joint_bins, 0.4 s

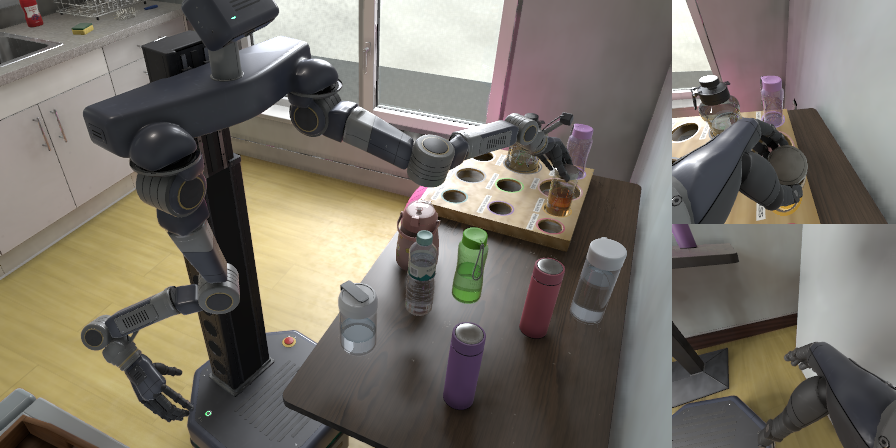R joints 85 -7 46 72 34 -110 -93, 62 -300 608, 27 54 -80, 89 -45 0, 96, tips 15 -12 123, 21 106 124, 4 106 125, -13 107 122, -28 104 102. L joints 14 78 85 56 -75 -36 50, 554 701 920, 58 18 -79, 30 -95 1, 55, tips 15 -12 124, 21 -81 126, 4 -82 126, -12 -74 121, -28 -77 110. Torso joints 534. Base. Camera 886 -678 1692, -52 62 -59, 78 63 -3

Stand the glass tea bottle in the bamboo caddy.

128 128 128 128 128 128 128 255 128 128 128 128 128 128 128 128 128 128 128 128 128 128 128 128 124 129 127 130 131 129 105 128 128 128 128 128 128 128 128 128 128 128 128 128 128 128 128 128 128 128
